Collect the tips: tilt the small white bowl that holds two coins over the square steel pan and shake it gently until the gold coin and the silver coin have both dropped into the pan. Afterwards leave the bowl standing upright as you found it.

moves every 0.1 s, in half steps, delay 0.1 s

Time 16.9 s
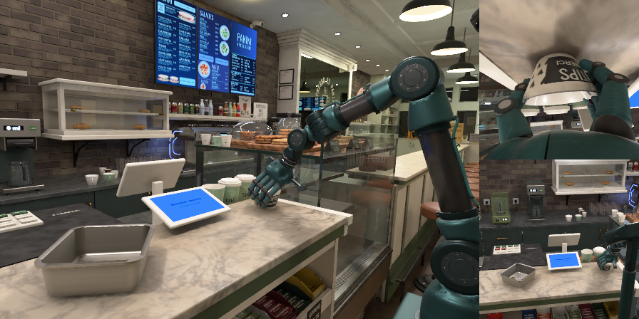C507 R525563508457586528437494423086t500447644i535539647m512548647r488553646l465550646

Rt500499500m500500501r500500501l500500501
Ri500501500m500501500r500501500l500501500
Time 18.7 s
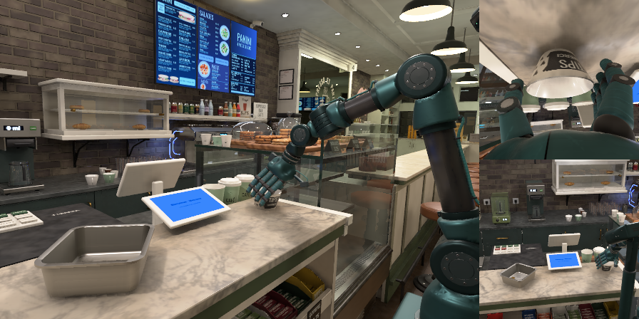C507 R527559507457586528437494423126t500427644i535572647m512571647r488571647l465571647

R538412475
R538410477
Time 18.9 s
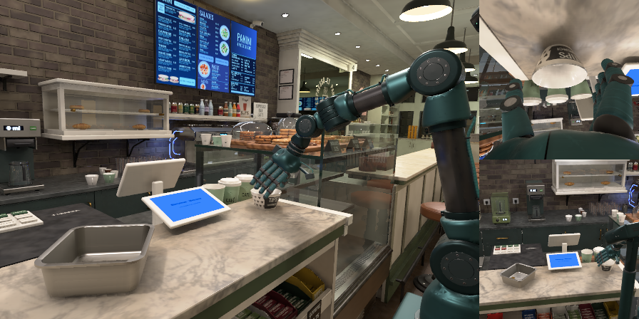C507 R531552505457586528437494423126t500424644i535574647m512574646r488574647l465574647

R532418479
R521444486
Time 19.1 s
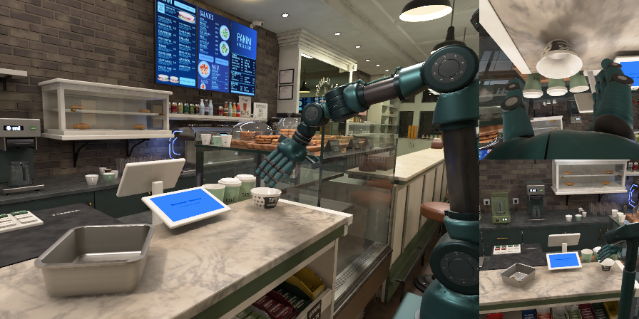C507 R535540502457586528437494423126t500424644i535574647m512574647r488574647l465574647

hold
hold
